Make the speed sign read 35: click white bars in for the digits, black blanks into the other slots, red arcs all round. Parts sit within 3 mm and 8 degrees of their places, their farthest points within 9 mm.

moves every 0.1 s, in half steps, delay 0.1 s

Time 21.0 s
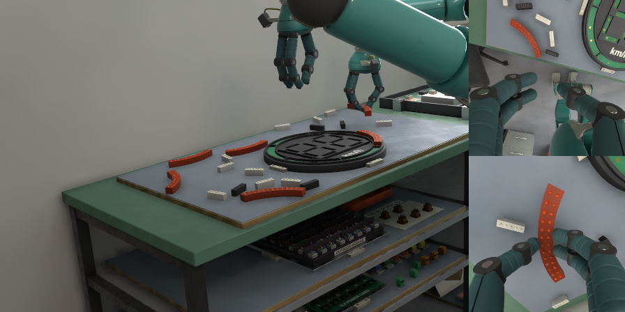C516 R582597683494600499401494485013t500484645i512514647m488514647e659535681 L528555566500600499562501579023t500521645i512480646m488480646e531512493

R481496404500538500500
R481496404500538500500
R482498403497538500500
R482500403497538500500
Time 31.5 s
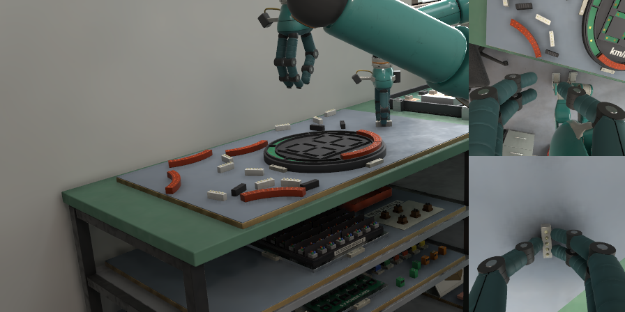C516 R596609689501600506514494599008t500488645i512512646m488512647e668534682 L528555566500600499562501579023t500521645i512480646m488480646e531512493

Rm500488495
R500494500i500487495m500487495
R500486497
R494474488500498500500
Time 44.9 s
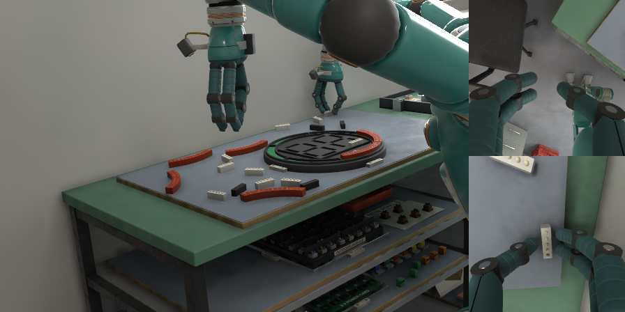C516 R566609736497600504432495573021t500481646i512519647m488518647e624538686 L495557501498600494534506594023t500521645i512480646m488480646e537520444

hold
Rt500505500i500494500m500494500
hold
Rt500505500i500494500m500494500
Rt500505500i500494500m500494500
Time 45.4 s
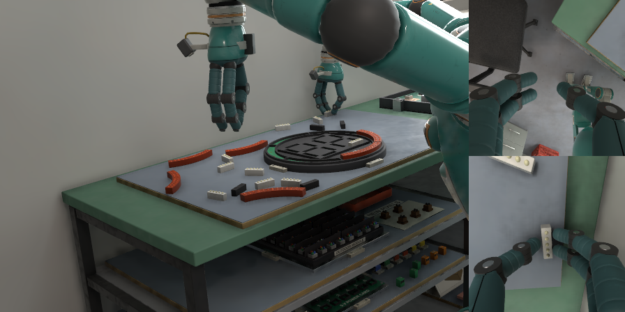C516 R566609736497600504432494573011t500485646i512514647m488513647e624538686 L495557501498600494534506594023t500521645i512480646m488480646e537520444

Rt500505500i500494500m500494500
Rt500503499i500497499m500497499
Rt500509496i500493497m500493497
Rt500515492i500489494m500489494
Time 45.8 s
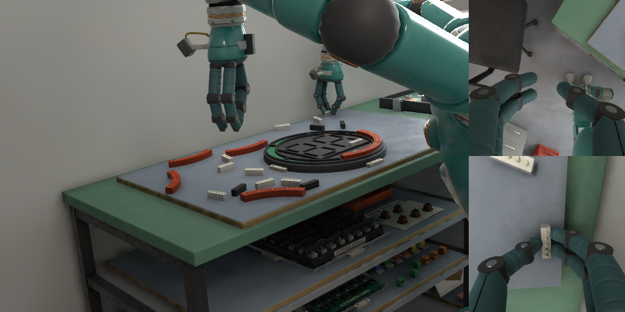C516 R566609736497600504432494573008t500486646i512512647m488511647e624538686 L495557501498600494534506594023t500521645i512480646m488480646e537520444

R498494499t500517492i500488494m500488494
R498484496t500517492i500487494m500487494
R496474485
R492466467
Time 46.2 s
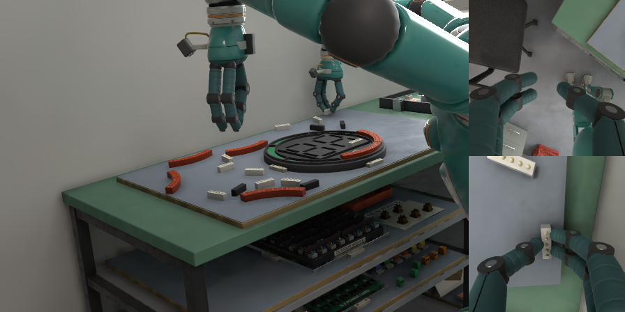C516 R566606735496600504432494573006t500488645i512511646m488511647e625537686 L495557501498600494534506594023t500521645i512480646m488480646e537520444

R486462442i500487495
R479464417
R475472402
R474480397500502500500
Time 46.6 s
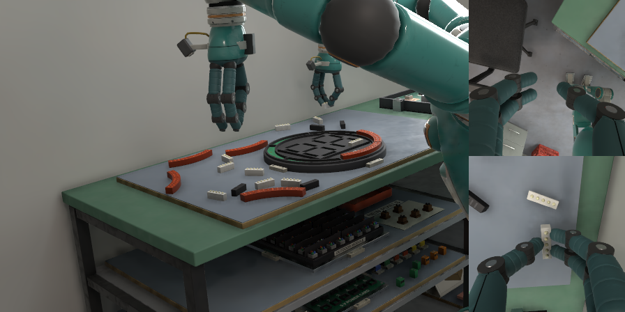C516 R562599718496600505432494573006t500488645i512511647m488511647e632534685 L495557501498600494534506594023t500521645i512480646m488480646e537520444

R471486394
R471490394500502500500
R471496394
R471498394497502500500e481490499
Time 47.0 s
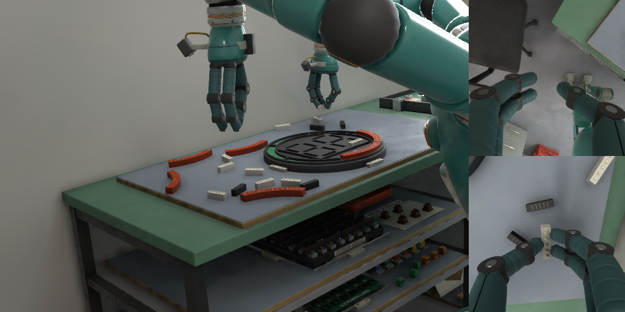C516 R556596695496600505433493574006t500488645i512511647m488511647e632533685 L495557501498600494534506594023t500521645i512480646m488480646e537520444

R471500394497502500500e471490499
R471502394498502499500e464490498
R472506393498502499500
R471506394
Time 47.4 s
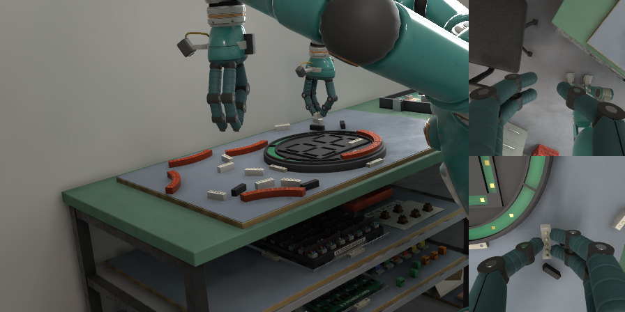C516 R550597672496600505435494575006t500488645i512511647m488511647e624531685 L495557501498600494534506594023t500521645i512480646m488480646e537519444

R474510404500502500500
R478512419
R484512441497502500500
R491510466
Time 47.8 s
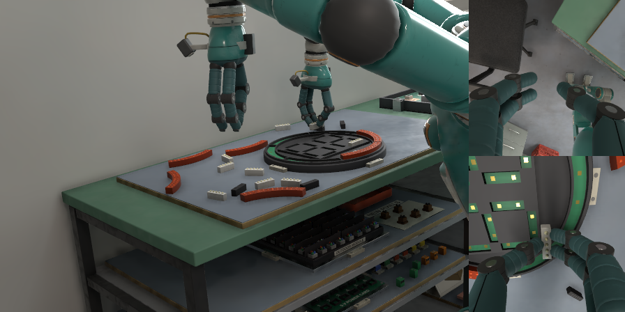C516 R545599654496600505436494576006t500488645i512511647m488511647e614531683 L495557501498600494534506594023t500521645i512480646m488480646e537519444

R496508482
hold
hold
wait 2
R503504500
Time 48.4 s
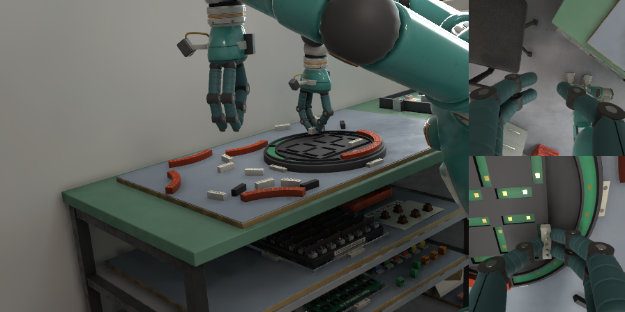C516 R545600652496600504436494576006t500488645i512511647m488511647e612531683 L495557501498600494534506594023t500521645i512480646m488480646e537519444

R506508499498498499500
R507510500497496500500
R506512499
R503512500
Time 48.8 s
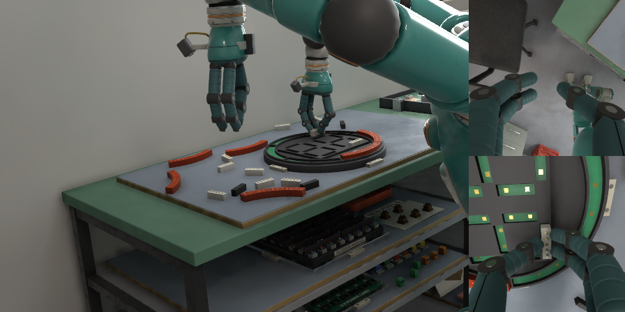C516 R546602652496600503434495575006t500488645i512511647m488511647e614532684 L495557501498600494534506594023t500521645i512480646m488480646e537519444

R500512500
R500510500
R500508500
hold
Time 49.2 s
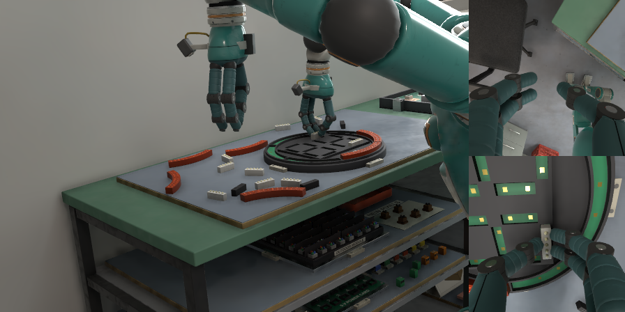C516 R546604652496600503434495575006t500488645i512511647m488511647e613532684 L495557501498600495534506594023t500521645i512480646m488480646e537519444

hold
Rt500512495i500490496m500490496
Rt500504499i500497499m500496499
Rt500499500i500501500m500501500
Rt500498500i500502500m500502500
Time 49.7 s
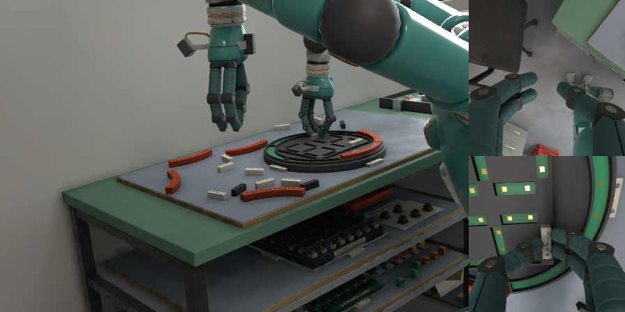C516 R546604652496600503434495575008t500487645i512513647m488512647e613532684 L495557501498600495534506594023t500521645i512480646m488480646e537519444

R500502500t500496500i500503500m500503500
Rt500495500i500504500m500504500
hold
Rt500496501
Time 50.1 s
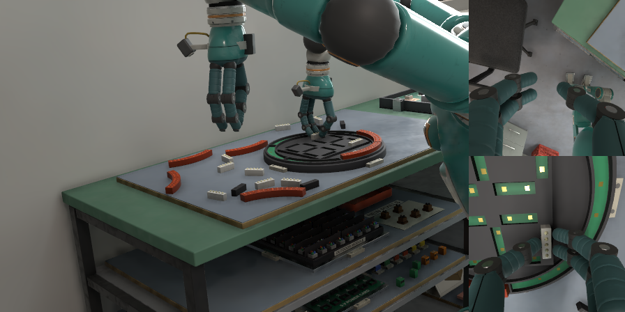C516 R546604652496600503434495575015t500484645i512516647m488516647e613532684 L495557501498600494534506594023t500521645i512480646m488480646e537519444

R500498500t500496501
R500488500498500496500
R498478499493500492500
R504476491489502487500t500501500
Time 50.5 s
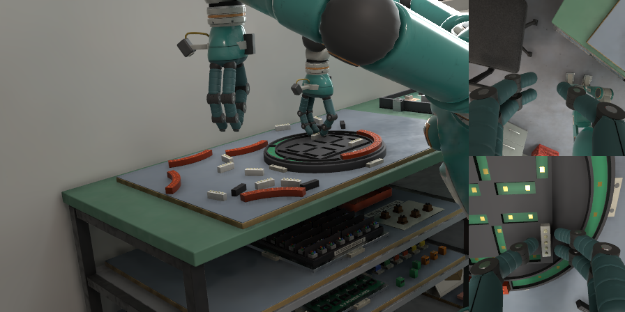C516 R546602652499600501434499575019t500480646i512517647m488517647e613532683 L495557501498600494534506594023t500521645i512480646m488480646e537519444

R512484484488502486500
R511494486491502488500
R509504492493502492500
R504510495e497496498
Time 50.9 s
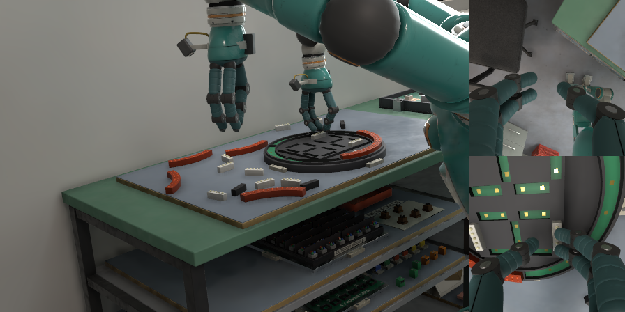C516 R548600649507600494436509576018t500482645i512517647m488517647e611532683 L495557501498600494534506594023t500521645i512480646m488480646e537519444

R501514498498500499500
R501518498i500501500m500501500
R501526498
R504534498m500503501
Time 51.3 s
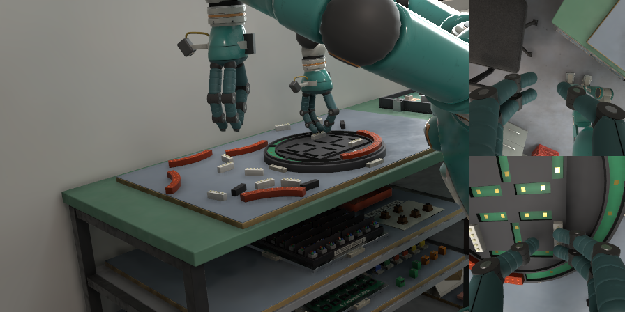C516 R548601649506600494436509576015t500482645i512515645m488514645e611531683 L496557501498600495534506594023t500521645i512480646m488480646e537520444

R504538498i500504502
Ri500505503m500507503
Ri500507504m500509504
Ri500508505m500510505
Ri500509506m500511506
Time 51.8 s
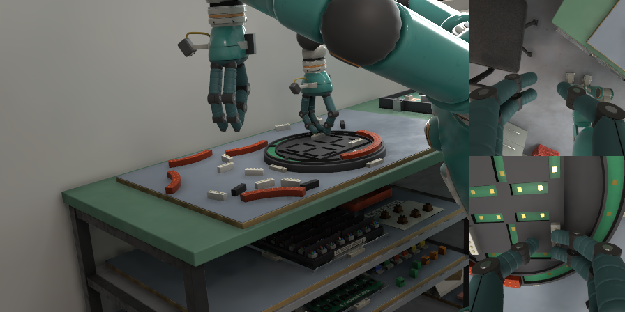C516 R548602649505600494436508577014t500482645i512513643m488512643e611532683 L496557501498600495534506594023t500521645i512480646m488480646e537520444

R506530495t500499500i500511506m500514506
R499502502500500500500i500512507m500515506
Ri500512507m500516506
Ri500511505m500514505 L499500502
Ri500499500m500500499
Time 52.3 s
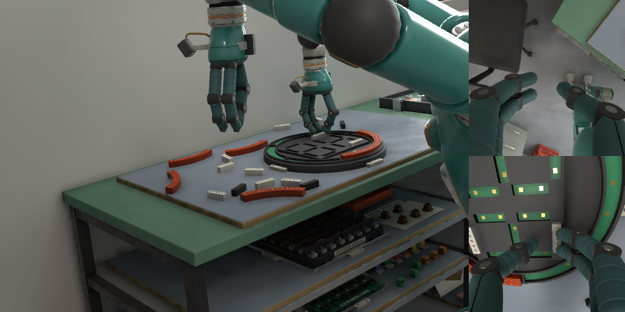C516 R548602649505600495436507577026t500481645i512524650m488525649e611532683 L495558501498600494534506594023t500521645i512480646m488480646e537520444

Ri500495497m500493497
Ri500494497m500492497
R500492500i500494497
R500480500i500494497m500495499
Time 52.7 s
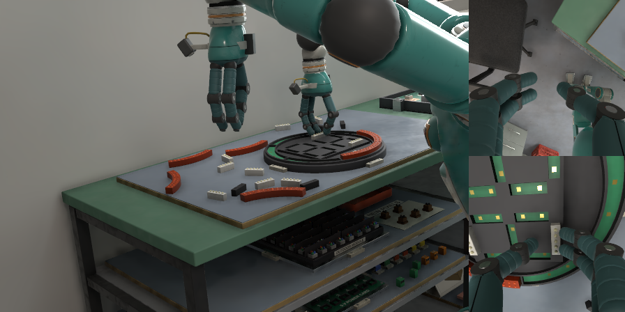C516 R548602649505600495436508577024t500481645i512522648m488522647e611532683 L495557501498600495534506594023t500521645i512480646m488480646e537520444

R500470500i500496498
R500468500i500499500m500499500
R500478500
Ri500501501
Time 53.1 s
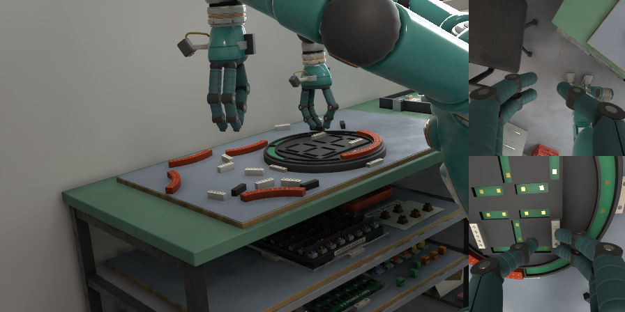C516 R548596649505600494436508577020t500481645i512518646m488518647e612530683 L495557501498600495534506594023t500521645i512480646m488480646e537520444

R500500500
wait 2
R498496506
R495490514500502500500
R489490532502508501500
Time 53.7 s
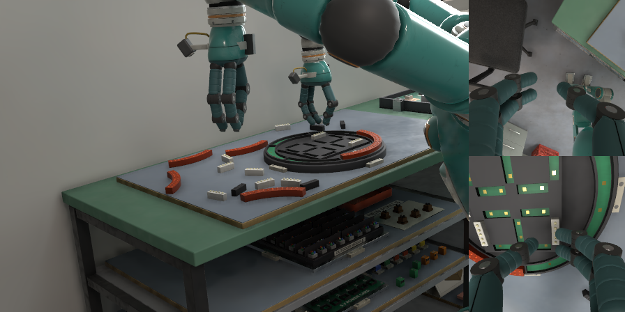C516 R547595650505600495436508577020t500481645i512518647m488518647e612530683 L495557501498600494534506594023t500521645i512480646m488480646e537520444

R483492550503514502500
R477498568503520502500
R473502580505524504500
R470506585505526504500
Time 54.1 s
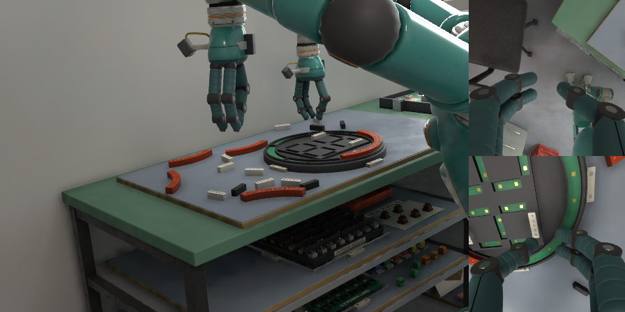C516 R543594662503600496446505584020t500481645i512518647m488518647e613531683 L495557501498600495534506594023t500521645i512480646m488480646e537520444

R469508586505526504500e488504499
R469512586506524502500e482502497
R470512585508524503500e478504496
R470516585508526503500
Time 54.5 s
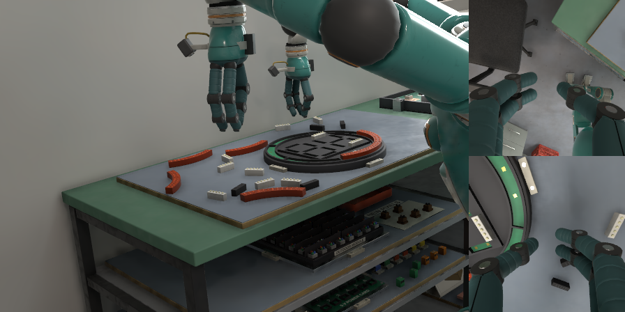C516 R536596681501600500462501593020t500481645i512518647m488518647e609532683 L495557501498600495534506594023t500521645i512480646m488480646e537520444

R470518585506526502500
R473520574506522502500
R479522559506518502500
R486518539503512502500
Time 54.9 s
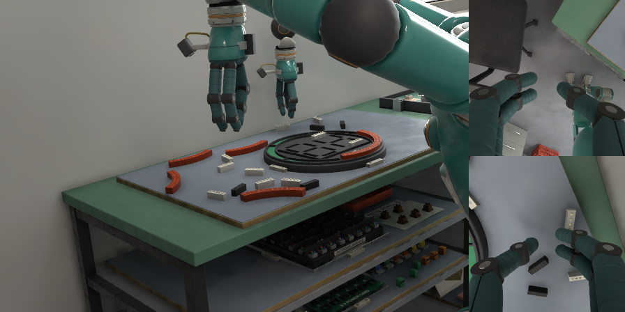C516 R530600698500600504479496598020t500481645i512518647m488518647e602535681 L495557501498600494534506594023t500521645i512480646m488480646e537520444

R492516521502508501500
R496510509
R499504502502502501500
hold
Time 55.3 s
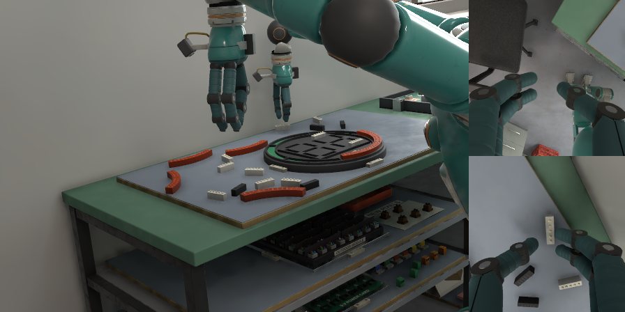C516 R528603702499600505485495599020t500481645i512518647m488518647e601537681 L495557501498600494534506594023t500521645i512480646m488480646e537520444

hold
R495508504
R491516506
R492520504
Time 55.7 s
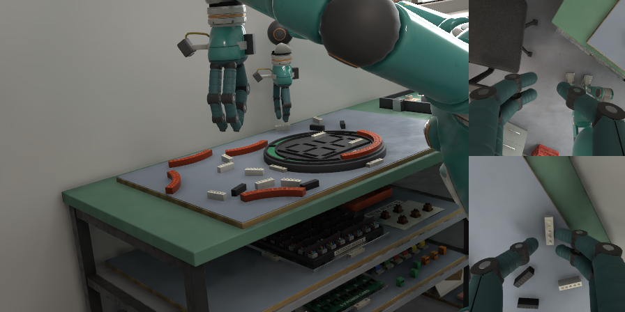C516 R528604703499600505485494599020t500481645i512518647m488518647e599538681 L495557501498600494534506594023t500521645i512480646m488480646e537520444

R493520502
R497520500 L500500500
R500518500
R500512500
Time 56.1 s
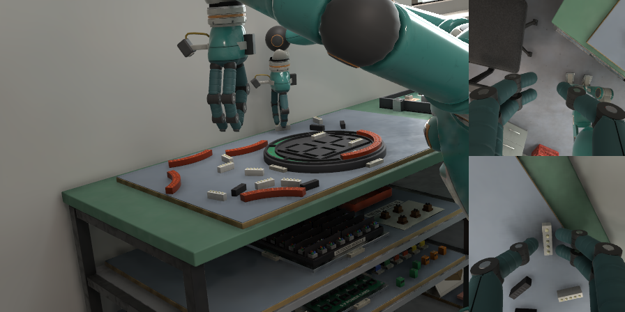C516 R527608703499600505485494599020t500481645i512518647m488518647e598540681 L495558501498600494534506594023t500521645i512480646m488480646e537520444

hold
hold
hold
Rt500505500i500495500m500495500
hold
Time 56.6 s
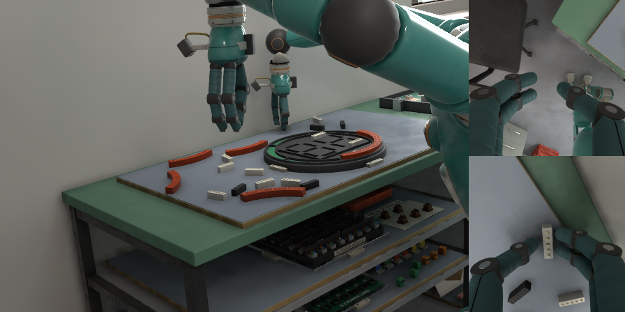C516 R527609703499600506485494599019t500482645i512518647m488518647e598540681 L495558501498600494534506594023t500521645i512480646m488480646e537520444

Rt500505500i500494500m500494500
Rt500505500i500494500m500494500
Rt500505500i500494500m500494500
Rt500503499i500497499m500497499
Rt500508496i500493497m500493497
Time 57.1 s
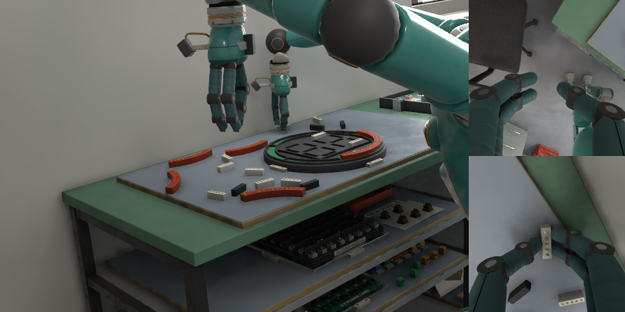C516 R527609703499600506485494599009t500486646i512512648m488512648e598540681 L495558501498600494534506594023t500521645i512480646m488480646e537520444

Rt500514493i500489495m500489495
R501496498t500516492i500488494m500488494
R502486497t500517492i500487494m500487494
R506474489500498500500
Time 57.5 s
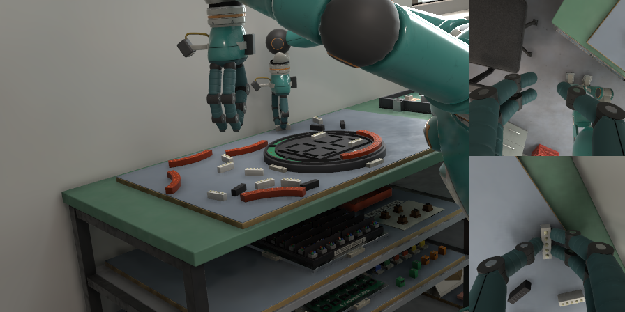C516 R527608703499600505485494599007t500488645i512511647m488511647e599539681 L495558501498600494534506594023t500521645i512480646m488480646e537520444

R512464474501496498500t500516493
R523460452501490498500e536470504
R532462429500482500500e547468507
R541470414500478500500
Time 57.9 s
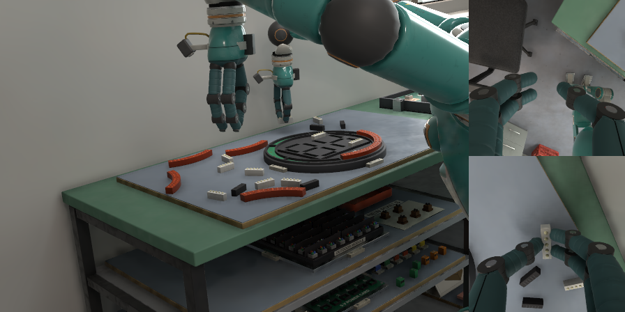C516 R530601695499600506479494598006t500488645i512511646m488511647e606534682 L495557501498600494534506594023t500521645i512480646m488480646e537520444

R543478408500476500500
R543488405500476500500
R542492406498476499500
R542496406498476499500
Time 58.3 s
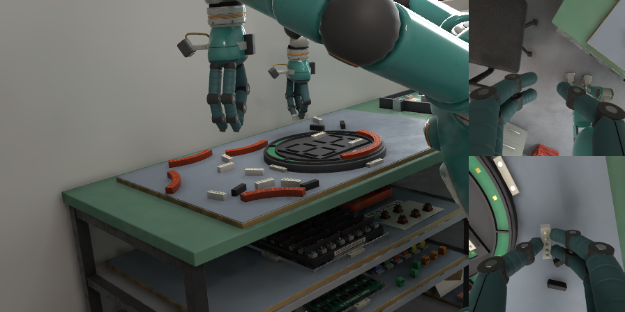C516 R540597675497600506462493592006t500488645i512511646m488511647e615531684 L495558501498600494534506594023t500521645i512480646m488480646e537520444

R543500405498476499500
R543506405498476499500
R542508406500476500500
R538510414500480500500e495492496
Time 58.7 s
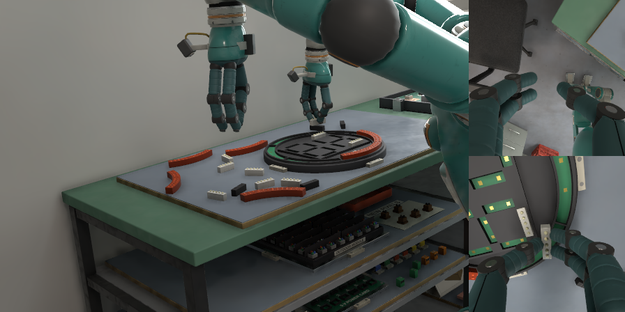C516 R549597655497600505446494584006t500488645i512511646m488511647e618531684 L495558501498600494534506594023t500521645i512480646m488480646e537520444

R532512429498482499500e489490494
R524512448500486497500
R514512468498492499500
R506510485498496499500
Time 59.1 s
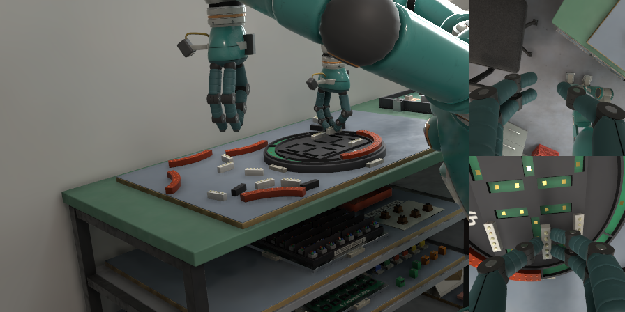C516 R556599641496600505436494577006t500488645i512511646m488511647e615529683 L495557501498600494534506594023t500521645i512480646m488480646e537520444

R504504495
hold
R500500500
hold
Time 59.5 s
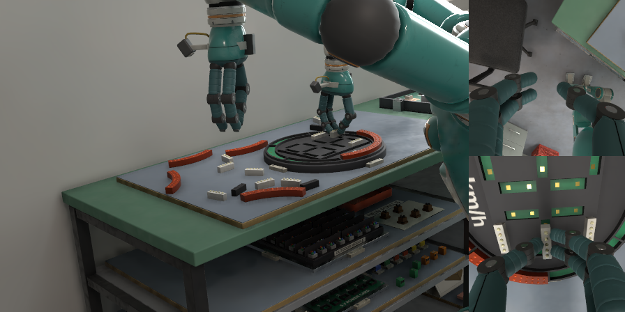C516 R556600639497600504436495576006t500488645i512511646m488511647e615529683 L495558501498600494534506594023t500521645i512480646m488480646e537520444

R497504500
R497512500497498500500
R497516500
R497514500497500500500
R500510500
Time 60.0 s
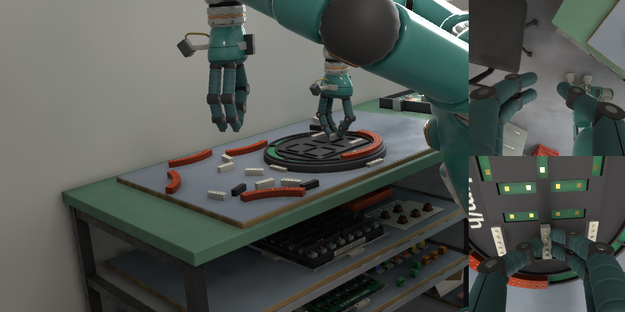C516 R556603639497600503435496576006t500488645i512511646m488511647e615530683 L495558501498600494534506594023t500521645i512480646m488480646e537520444

R500510500
hold
R500502500
hold
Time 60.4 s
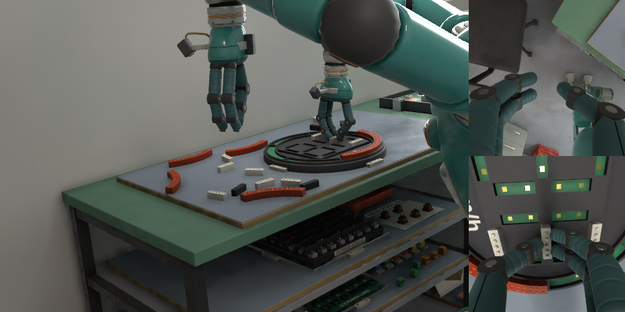C516 R556604639497600502435496576006t500488645i512511646m488511647e615531683 L495558501498600494534506594023t500521645i512480646m488480646e537520444

hold
Rt500508497i500494498m500494498
Rt500500499i500499500m500499500
Rt500498500i500501500m500501500
Rt500497500i500502500m500502500
R500500500t500496500i500504499m500504499
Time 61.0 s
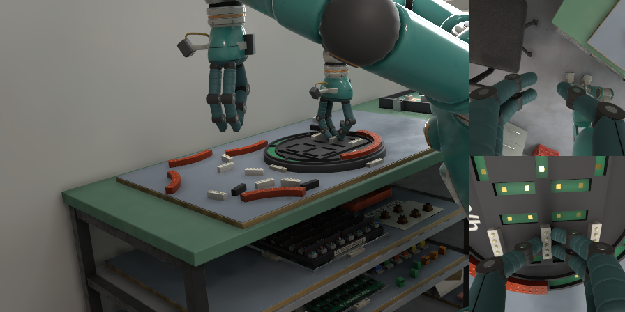C516 R556604639497600502435496576010t500486645i512513647m488513647e615531683 L495558501498600494534506594023t500521645i512480646m488480646e537520444

hold
Rt500496501i500503500m500503500
hold
R500494500498500499500
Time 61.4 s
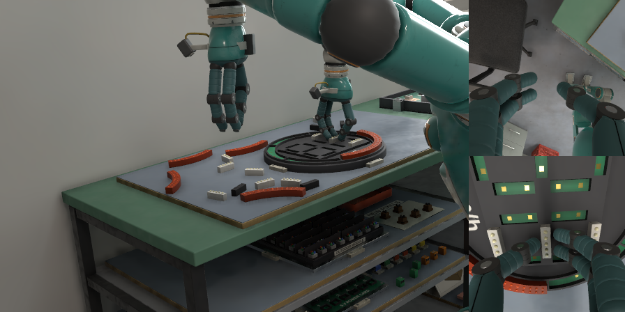C516 R556604639497600502435496576016t500483645i512516647m488516647e615531683 L495558501498600494534506594023t500521645i512480646m488480646e537520444

R500482500495500494500t500498500
R504476495492500491500m500501500
R511480486489500487500t500501500
R512490484489500487500t500501500
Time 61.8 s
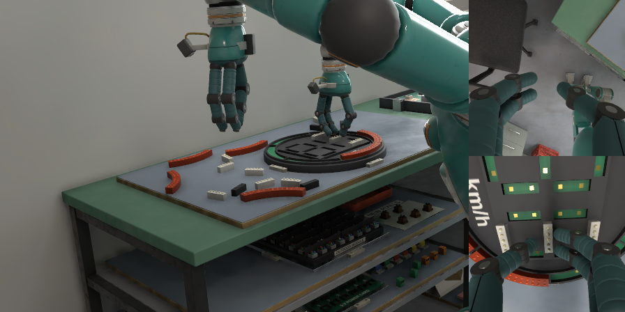C516 R557600638503600497435504576018t500481645i512517647m488517647e615530683 L495558501498600494534506594023t500521645i512480646m488480646e537520444

R509500487492500491500
R505506494495502494500
R502512497
R501516498500500500500
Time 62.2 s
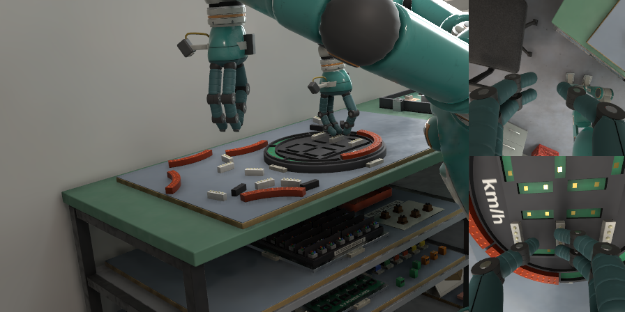C516 R558601636508599493436511576017t500482645i512516646m488517646e613530683 L495557501498600494534506594023t500521645i512480646m488480646e537520444

R502520501i500501500
R502526501
R503534500i500504502m500503502
R504534498i500506503m500505503
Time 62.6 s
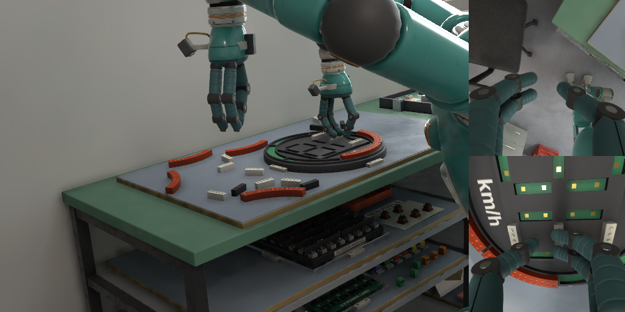C516 R558602637506600494436509576013t500482645i512512643m488512643e613531683 L496557501498600495534506594023t500521645i512480646m488480646e537520444

R505532496i500508504m500508504
Ri500510505m500509505
Ri500511506m500511506
Ri500512506m500512506
R505520496t500499500i500515507m500514507
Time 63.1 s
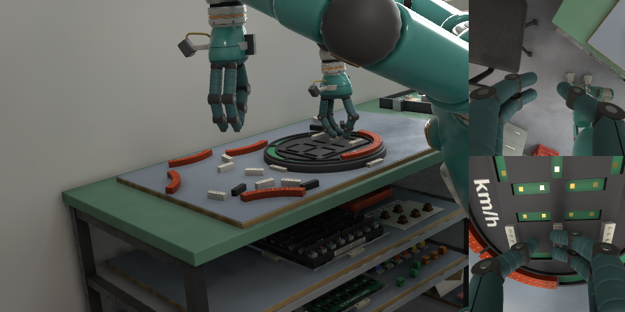C516 R558602636506600495436508576013t500482645i512512643m488512643e613531683 L496558501498600495534506594023t500521645i512480646m488480646e537520444

R505498496i500516507m500515507
R494486491498498496500i500516506m500515506
R474482478498496499500t500499500i500514504m500513504
R452484457499494502500i500509501m500508501e437488481
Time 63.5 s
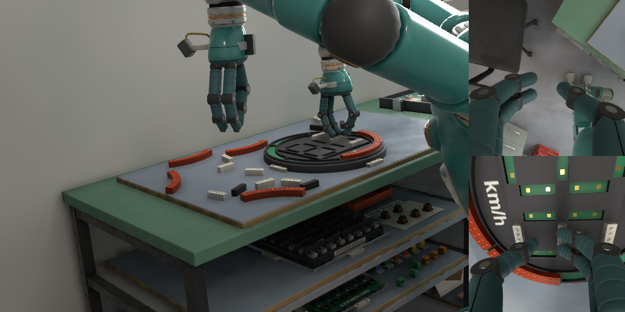C516 R556599634507600494435510575028t500481645i512526650m488526650e610530682 L495557501498600494534506594023t500521645i512480646m488480646e537520444

R439488438502492504500i500495497m500495497e415486470
R432490430505490504500i500491496m500491496e404486459
R431494429503490502500i500491497
R429498431502490504500m500496499
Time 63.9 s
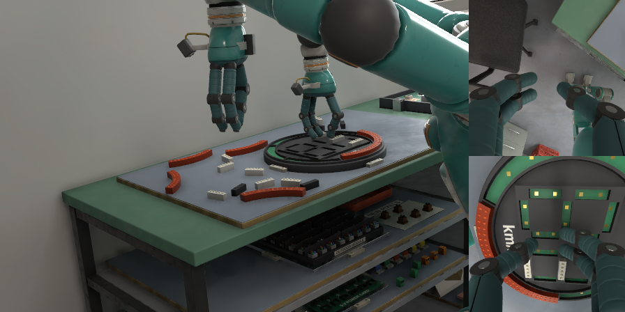C516 R542597620506600497430507571023t500480645i512521647m488520647e591528674 L495558501498600494534506594023t500521645i512480646m488480646e537520444

R431500432501490506500
R432500430502490507500
R431500429504490505500e426498435
R431502429502490504500e431500432
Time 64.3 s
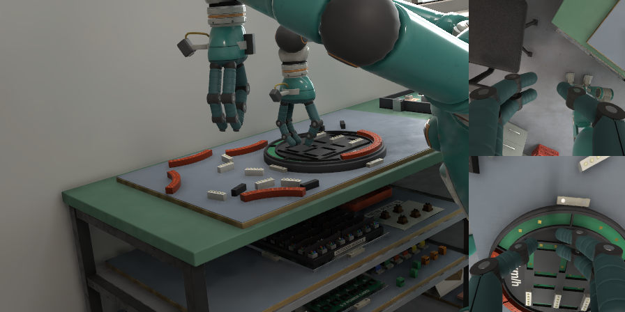C516 R527597605503600499425503566021t500480645i512519647m488519647e574528661 L495557501498600494534506594023t500521645i512480646m488480646e537520444

R431504432502490504500e436502428
R431506432502488504500
R429506431502490507500
R432510430502490507500
